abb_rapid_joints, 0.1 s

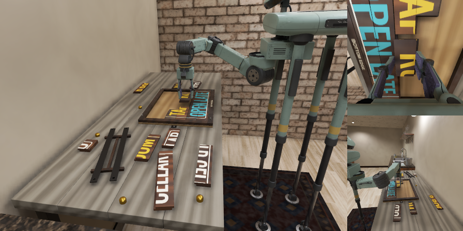R joints 45 109 -76 117 -67 94 -15, 612 121 69, -1 0 -100, 100 0 -1, 48. Torso joints 587. Base. Camera 451 1241 479, 18 -89 -42, -98 -19 -4
MoveAbsJ [45.3,108.6,-75.8,117.1,-66.8,93.7,-15.1], vmax, fine, tool0;
g_MoveTo 47.9;
Set_torso [587.4];
Set_base [0.0,0.0,0.0];

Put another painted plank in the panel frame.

MoveAbsJ [44.5,108.2,-76.9,117.4,-67.9,92.6,-14.5], vmax, fine, tool0;
g_MoveTo 38.3;
Set_base [0.0,0.1,0.0];
